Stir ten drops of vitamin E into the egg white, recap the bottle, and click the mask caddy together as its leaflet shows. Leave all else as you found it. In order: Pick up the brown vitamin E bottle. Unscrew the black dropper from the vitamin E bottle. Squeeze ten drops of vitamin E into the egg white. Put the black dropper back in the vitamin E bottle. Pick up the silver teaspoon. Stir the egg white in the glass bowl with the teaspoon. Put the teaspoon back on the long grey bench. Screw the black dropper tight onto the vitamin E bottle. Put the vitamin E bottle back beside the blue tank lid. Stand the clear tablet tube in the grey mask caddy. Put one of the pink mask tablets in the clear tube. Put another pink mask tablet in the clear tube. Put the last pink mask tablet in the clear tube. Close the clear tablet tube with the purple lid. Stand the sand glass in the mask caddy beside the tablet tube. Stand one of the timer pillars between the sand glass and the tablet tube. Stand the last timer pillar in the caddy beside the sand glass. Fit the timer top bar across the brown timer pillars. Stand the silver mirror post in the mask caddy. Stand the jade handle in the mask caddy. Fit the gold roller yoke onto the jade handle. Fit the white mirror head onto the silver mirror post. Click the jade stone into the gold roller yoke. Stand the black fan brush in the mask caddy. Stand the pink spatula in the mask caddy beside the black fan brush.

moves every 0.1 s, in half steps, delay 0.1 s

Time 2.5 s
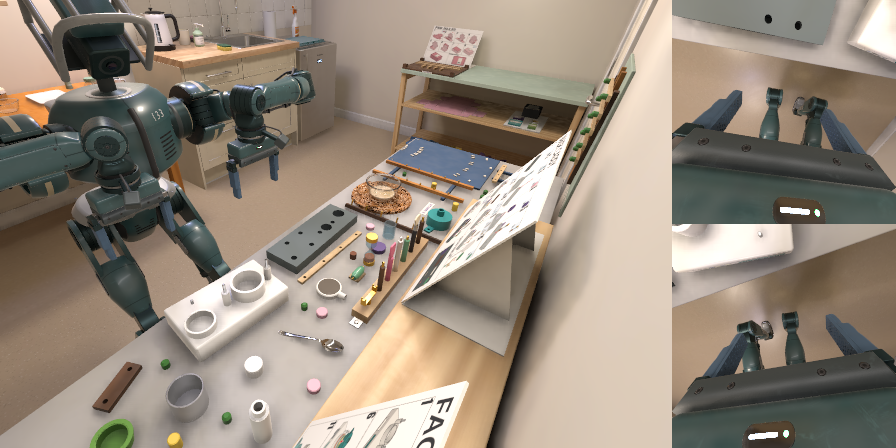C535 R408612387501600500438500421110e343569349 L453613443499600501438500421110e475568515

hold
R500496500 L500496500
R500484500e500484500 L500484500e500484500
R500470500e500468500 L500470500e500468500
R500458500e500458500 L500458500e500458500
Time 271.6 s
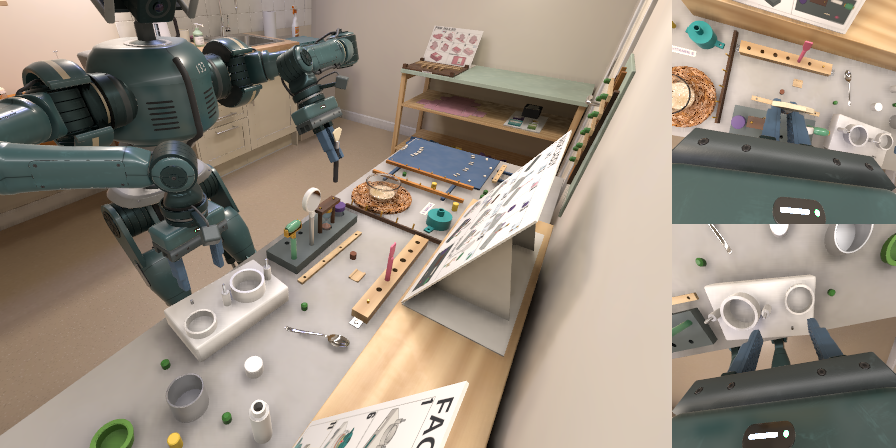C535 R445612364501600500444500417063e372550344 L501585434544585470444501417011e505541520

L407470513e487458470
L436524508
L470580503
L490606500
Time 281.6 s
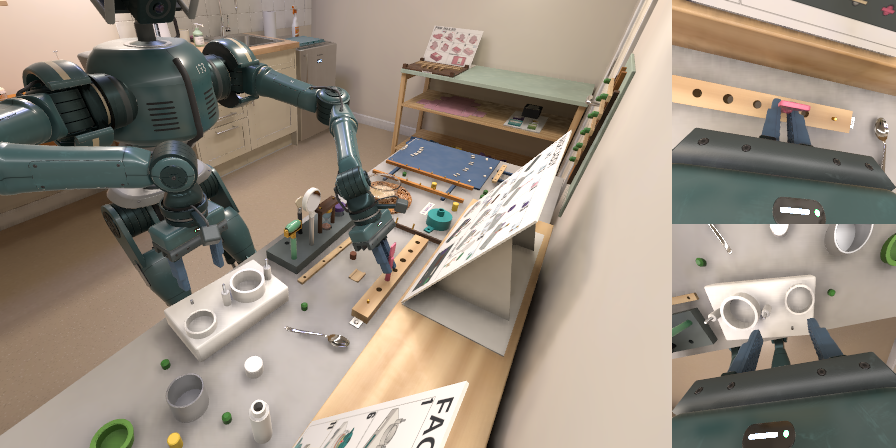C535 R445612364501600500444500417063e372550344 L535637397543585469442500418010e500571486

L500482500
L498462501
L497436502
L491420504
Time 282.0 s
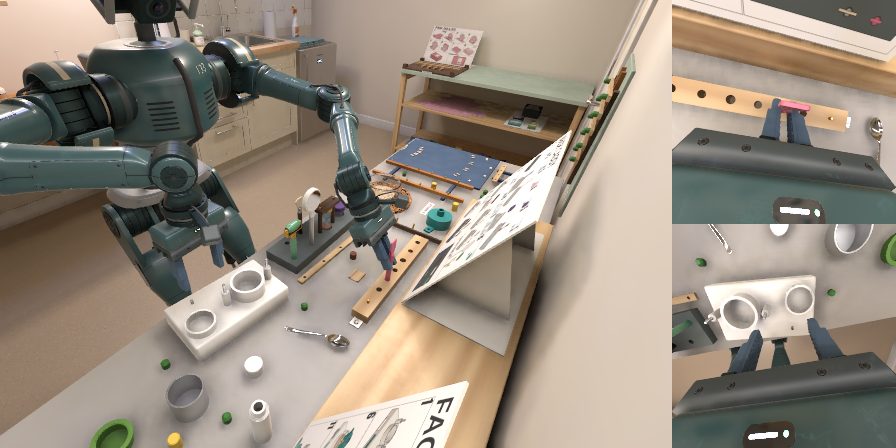C535 R445612364501600500444500417063e372550344 L535633397543585470442500418010e501569487

L465418514
L437426526
L425430534
L422434536
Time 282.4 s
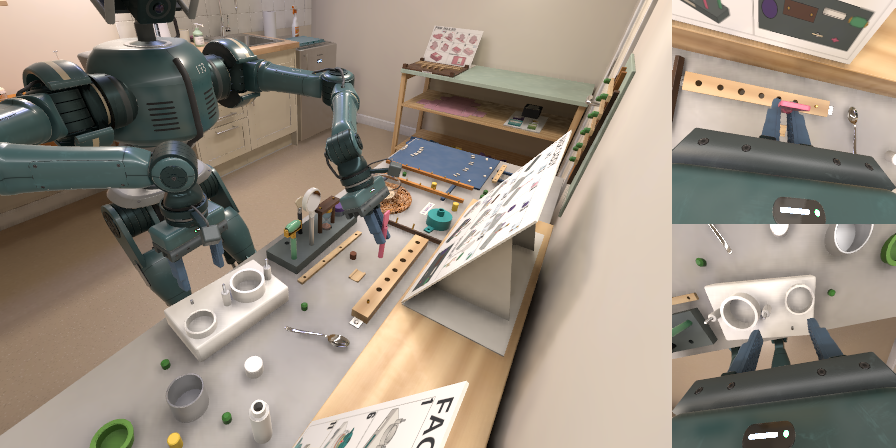C535 R445612364501600500444500417063e372550344 L528615400543585469442500418010e503559492

L421436535
L418434534
L418436534
L419436536
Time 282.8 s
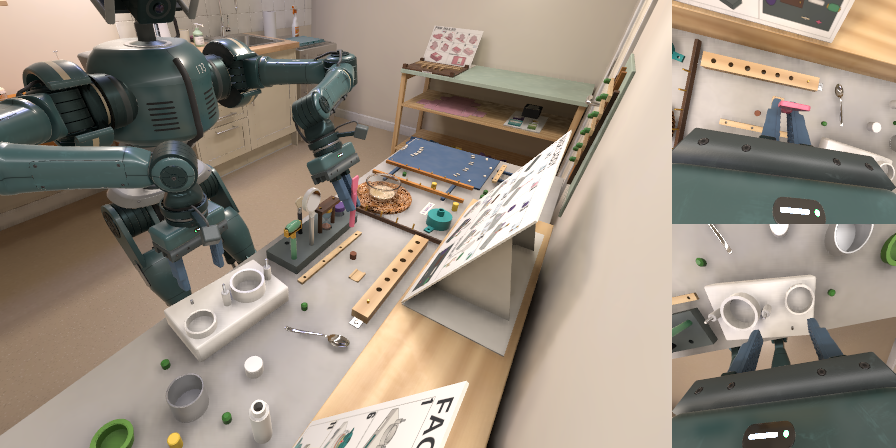C535 R445612364501600500444500417063e372550344 L510600409544585470442500418010e505550499

L419436536
L417438536498498501500
L415446537e489456498
L415462537501500502500e488460494
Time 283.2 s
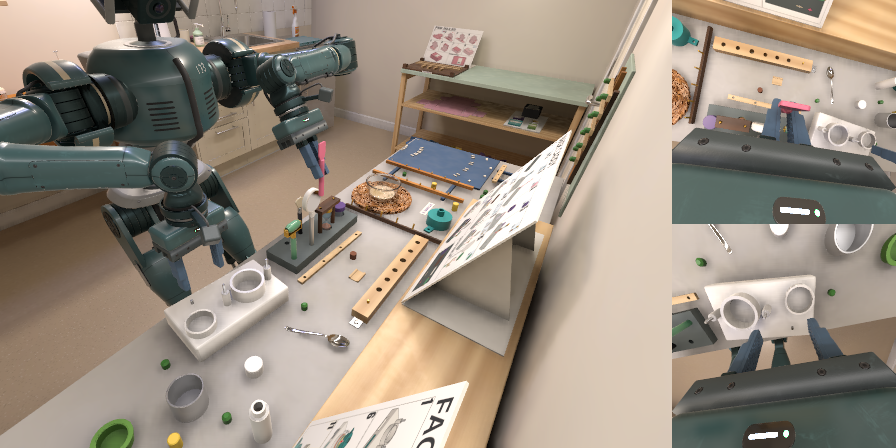C535 R445612364501600500444500417063e372550344 L493586417544585469443500418010e504542501

L431516528
L452572519
L471600512
L479608509
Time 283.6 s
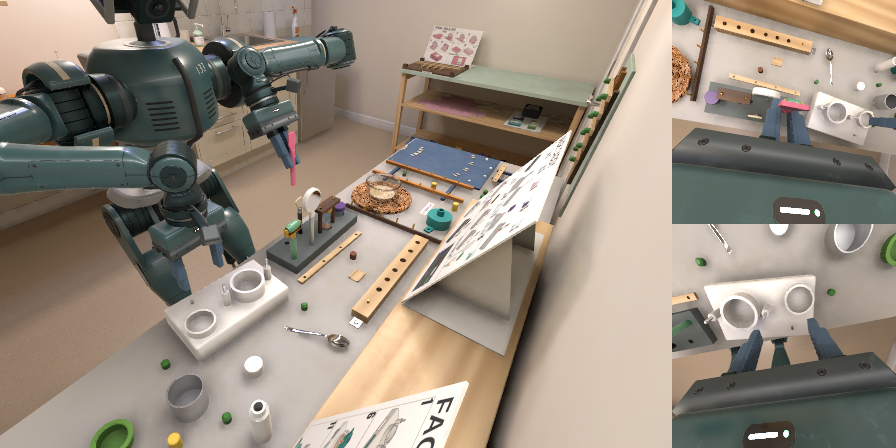C535 R445612364501600500444500417063e372550344 L478589424544585470443500418010e503540499

L482610506
L485606506
L486592505
L491578504
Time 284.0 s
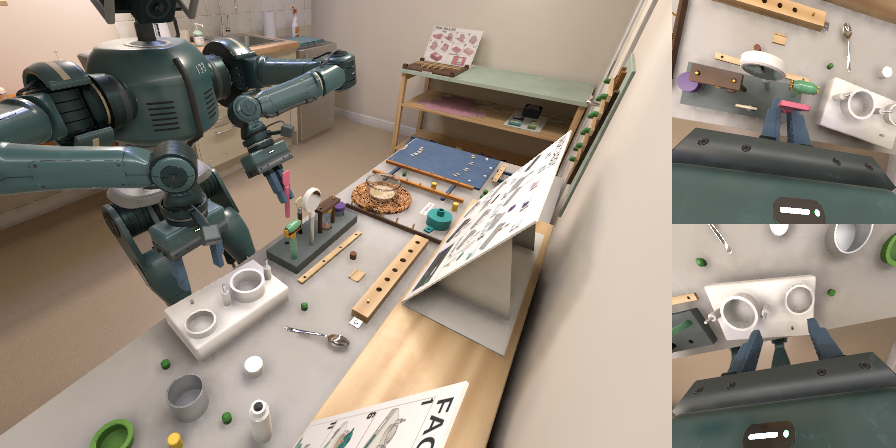C535 R445612364501600500444500417063e372550344 L474613426543585470443500418010e504552495

L497558502
L498540501
L498520501
hold
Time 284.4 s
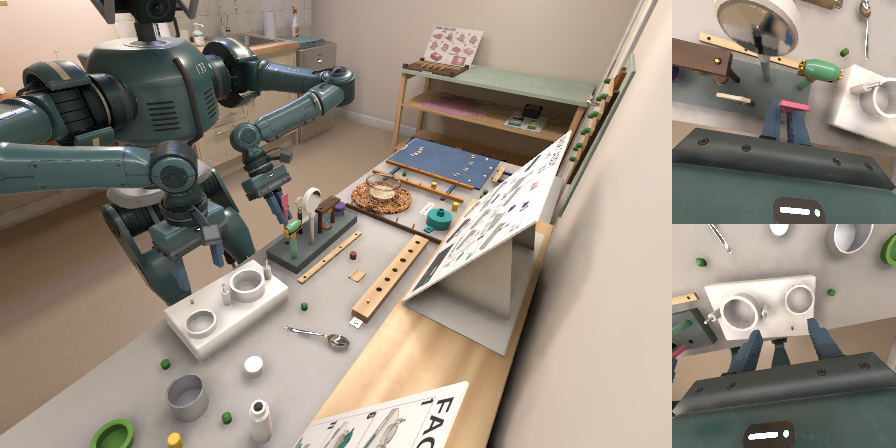C535 R445612364501600500444500417063e372550344 L473626427543585470443500418010e503560492

hold
hold
hold
L500502500
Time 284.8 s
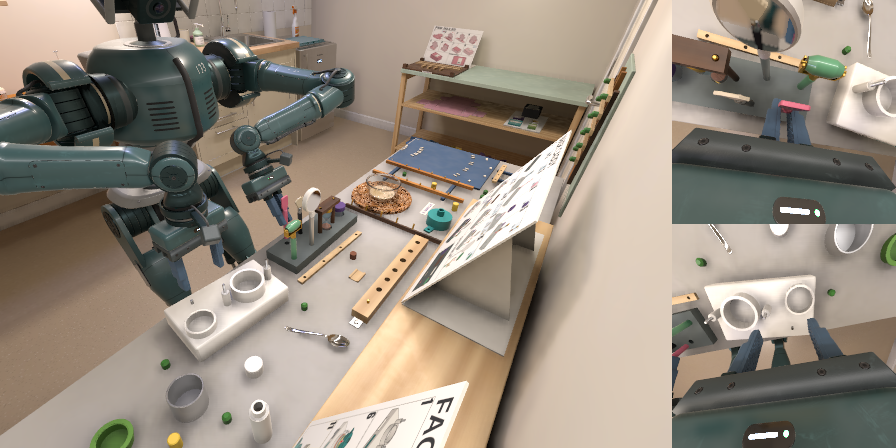C535 R445612364501600500444500417063e372550344 L473627427543585470443500418010e503561492

L500506500
L500510500
L500512500
L500512500
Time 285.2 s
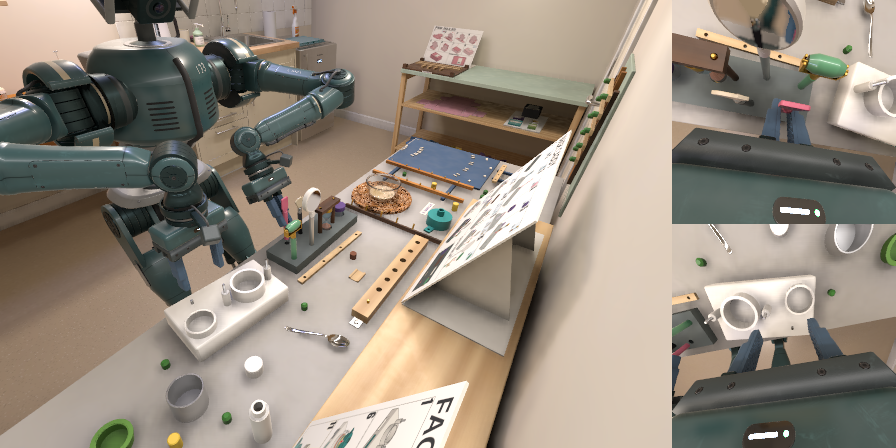C535 R445612364501600500444500417063e372550344 L473628427543585470443500418010e503562492

L500512500
L500512500
L498510501
L498510501
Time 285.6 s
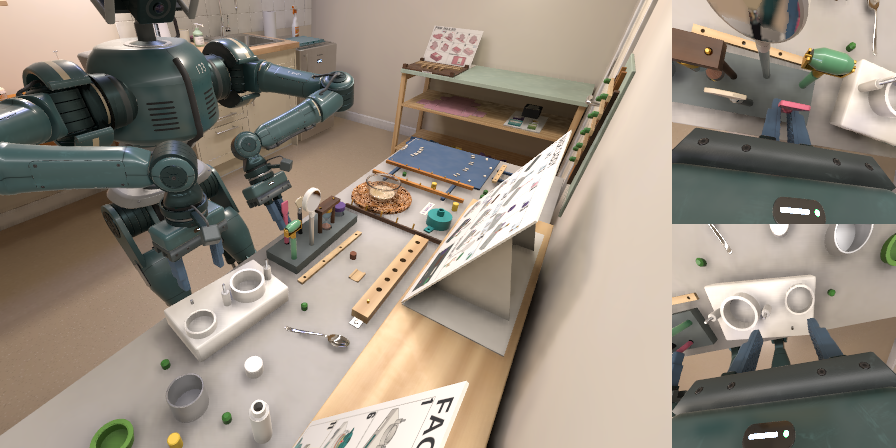C535 R445612364501600500444500417063e372550344 L473631427543585470443500418010e503563492

L500512500
L500514500
L500512500
L500512500
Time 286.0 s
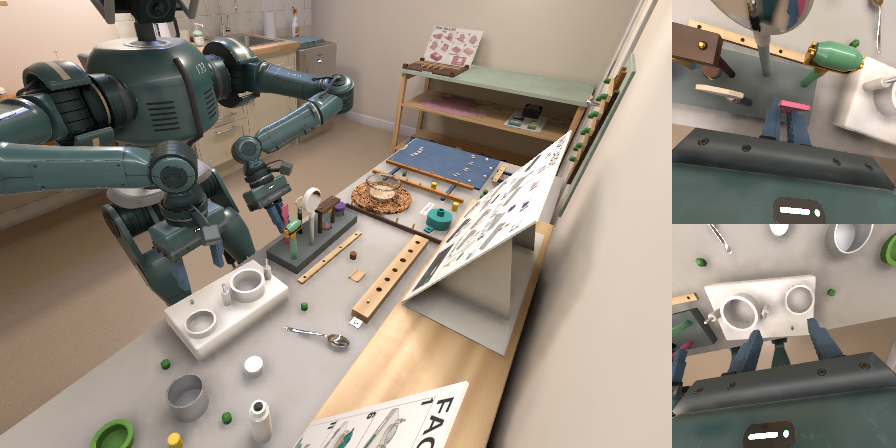C535 R445612364501600500444500417063e372550344 L473633427543585470443500418010e503565492

L500510500
L500510500
L498512501
L498508501
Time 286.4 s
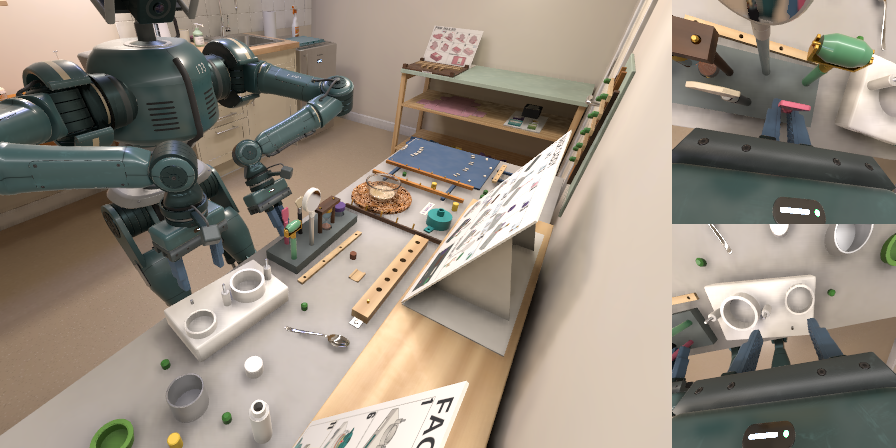C535 R445612364501600500444500417063e372550344 L473636427543585470443500418010e503566492

L500506500
hold
hold
L500502500500500500500
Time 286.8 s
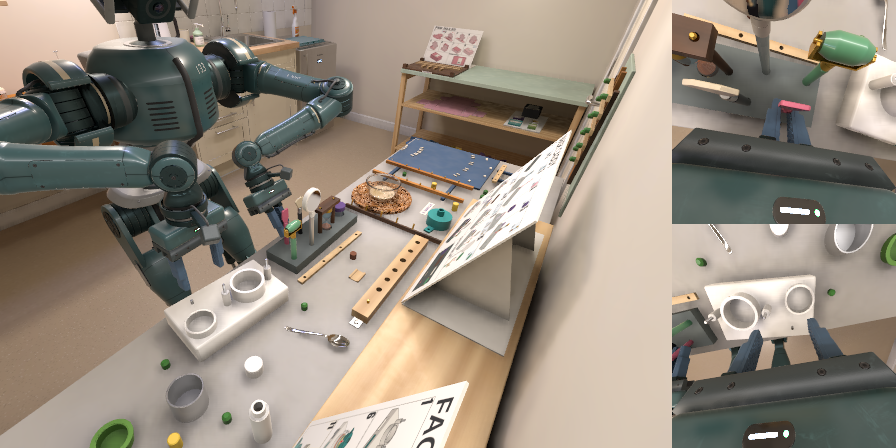C535 R445612364501600500444500417063e372550344 L473636427543585470443500418010e503566491

L500500500499500498520
hold
hold
L500498497
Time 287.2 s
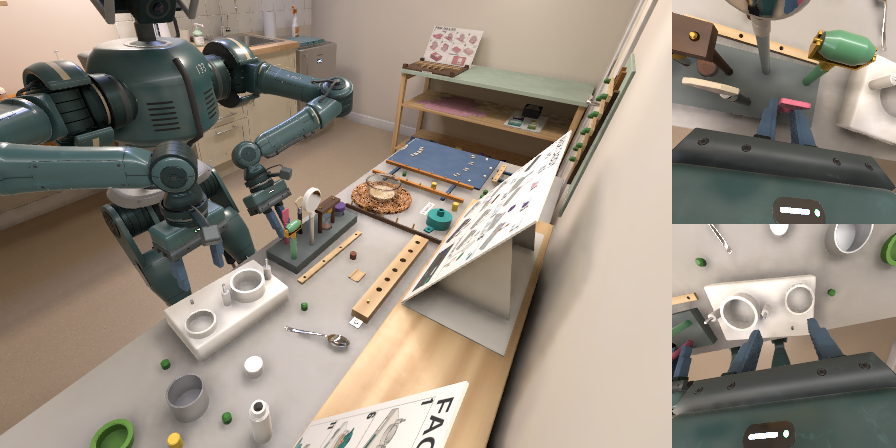C535 R445612364501600500444500417063e372550344 L473636427544585469443500418023e503567491

L499498498
L490490507
L479482516
L470472520
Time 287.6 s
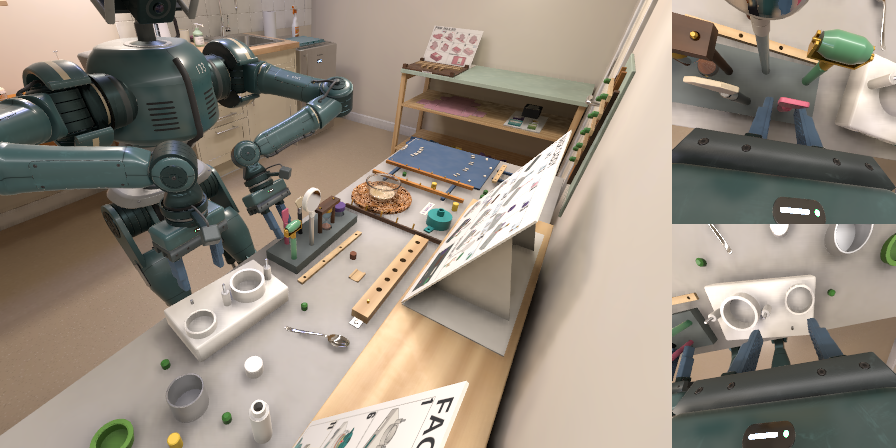C535 R445612364501600500444500417063e372550344 L472635427544585469443500418030e503566491

L466464521501500502530
L479444519507500510500
L495424514512498516500
L504410512514500522500
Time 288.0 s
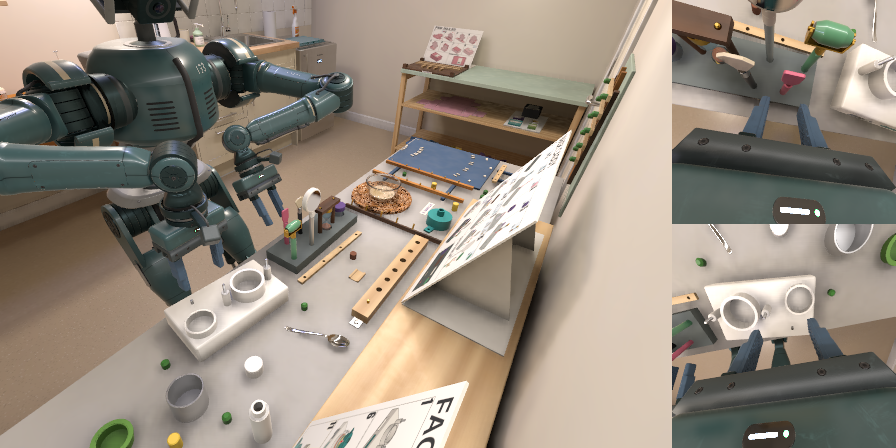C535 R445612364501600500444500417063e372550344 L466626432541586471443500418044e503562491

L508404511515500524500
L508400511515500524500
L507400510515500524500
L507398510517500525500
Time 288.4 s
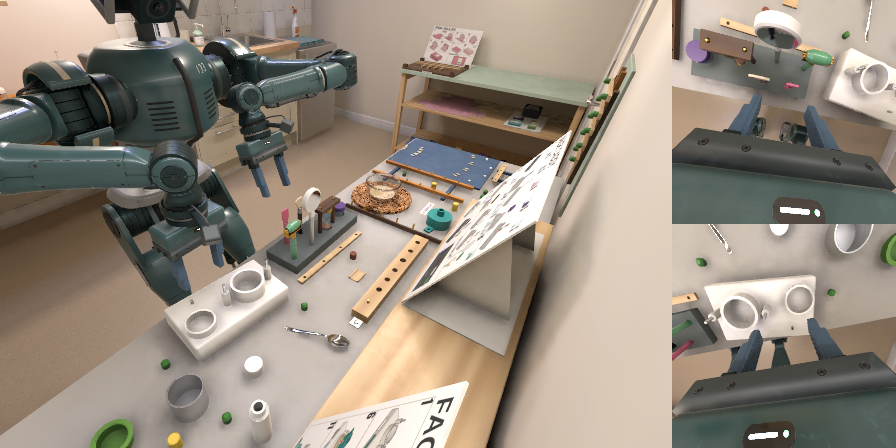C535 R445612364501600500444500417063e372550344 L467606434526595482443500418060e505550499

L508398511517500525500
L508402511517500522500
L506410511516500521500e489454506
L503432508511500514500e486450508
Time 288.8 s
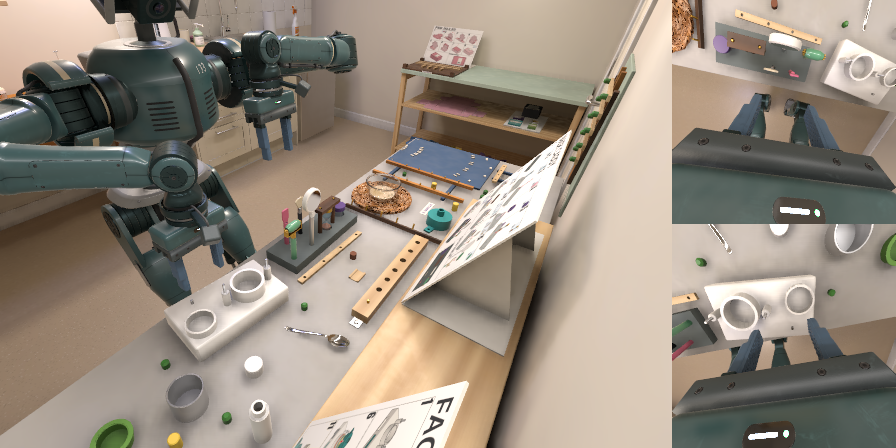C535 R445612364501600500444500417063e372550344 L469583437509599494443500418060e504541503

L504456505507500510500e489466506
L501480502
hold
hold
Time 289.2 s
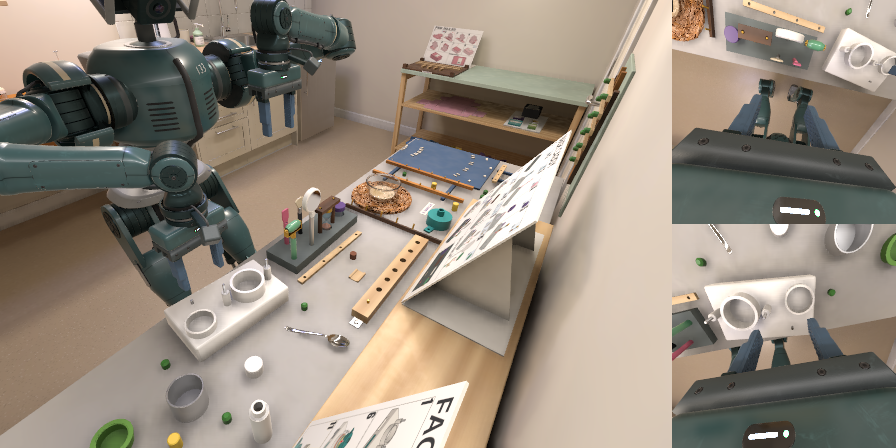C535 R445612364501600500444500417063e372550344 L470572438500600500443500418060e502534504

hold
hold
hold
hold
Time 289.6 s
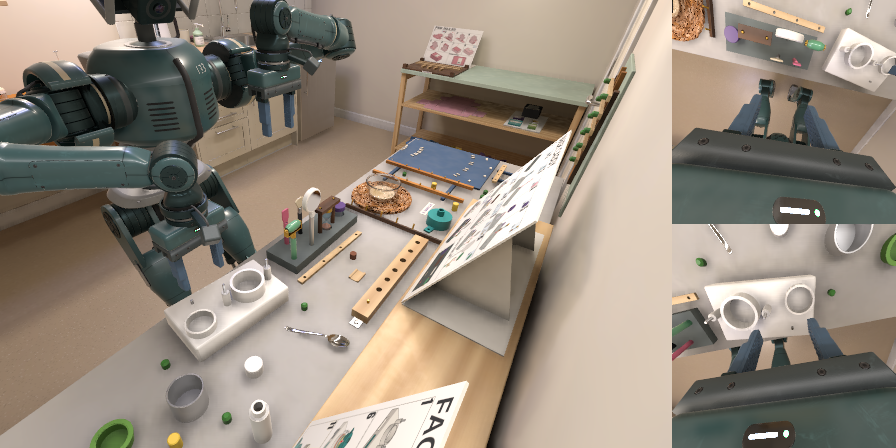C535 R445612364501600500444500417063e372550344 L470572438501600500443500418060e502534504

hold
hold
hold
hold
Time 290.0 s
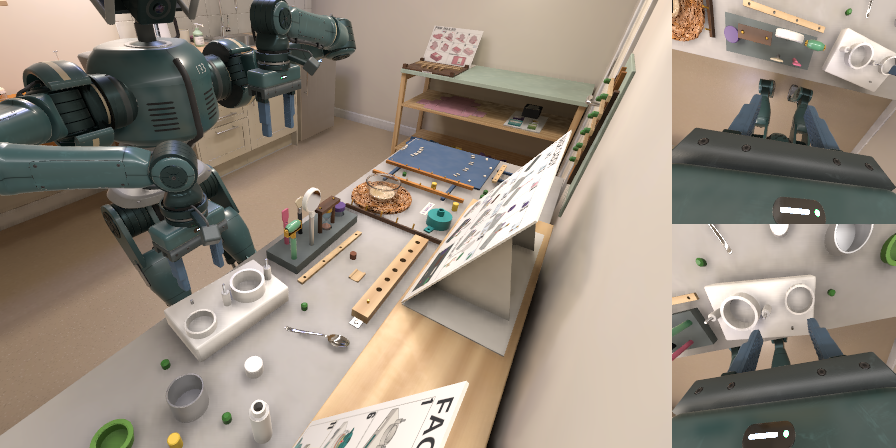C535 R445612364501600500444500417063e372550344 L470572438501600500443500418060e502534504

hold
hold
hold
hold
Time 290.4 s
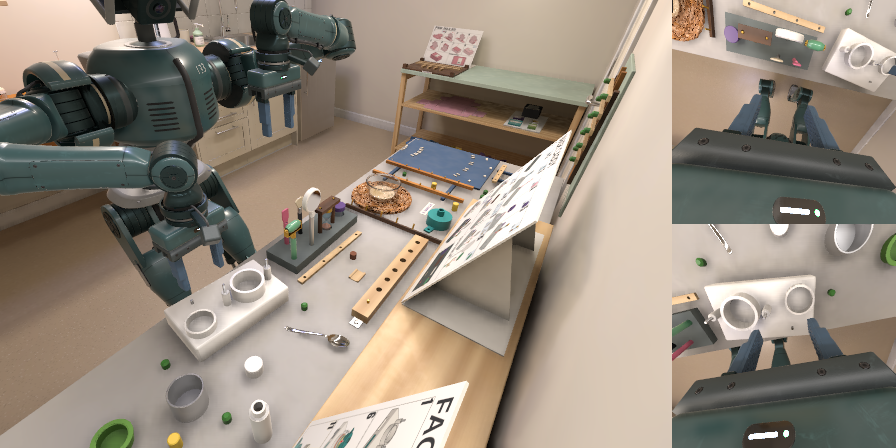C535 R445612364501600500444500417063e372550344 L470572438501600500443500418060e502534504

hold
hold
hold
hold
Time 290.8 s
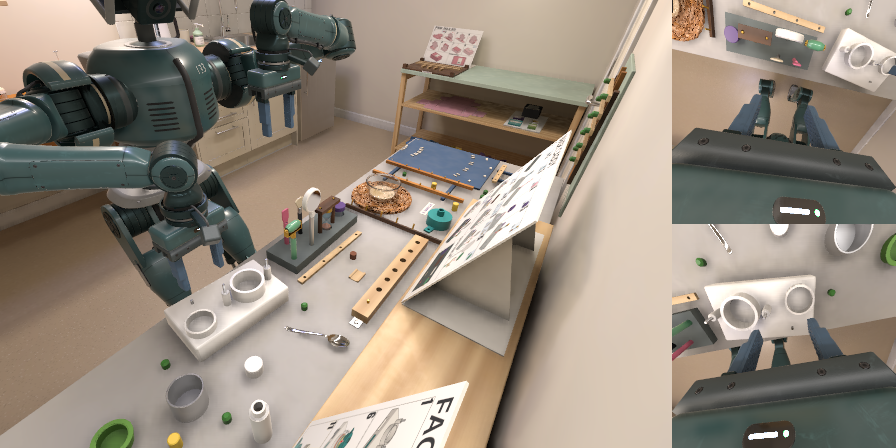C535 R445612364501600500444500417063e372550344 L470572438501600500443500418060e502534504

done
